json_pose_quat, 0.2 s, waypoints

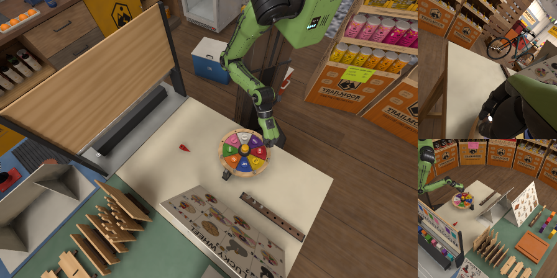R 332 -198 65, 9 -8 -99, 100 1 9, 2, tips 15 39 123, 24 57 125, 5 55 125, -10 43 56. Base. Camera 630 -526 849, -46 9 -89, 31 95 -6
{"arm": {"position": [0.332, -0.198, 0.065], "rotation": [0.060, 0.702, 0.710, 0.004], "gripper": 0.002, "thumb": [0.015, 0.039, 0.123], "index": [0.024, 0.057, 0.125], "middle": [0.005, 0.055, 0.125], "ring": [-0.010, 0.043, 0.056]}, "base": [0.000, 0.000, 0.000]}

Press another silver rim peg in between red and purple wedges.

{"arm": {"position": [0.331, -0.198, 0.058], "rotation": [0.057, 0.703, 0.709, 0.000], "gripper": 0.000, "thumb": [0.015, 0.054, 0.118], "index": [0.022, 0.050, 0.122], "middle": [0.006, 0.046, 0.120]}}
